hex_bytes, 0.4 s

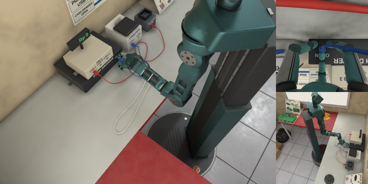R -133 1086 845, -65 55 52, -75 -42 -51, 27, tips 0 -22 153, 19 11 152, -19 11 153. Base. Camera 1918, -3 87 50, 100 3 0

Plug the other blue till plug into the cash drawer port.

8167EF82C800800800D12800800800800800800800800800800800800
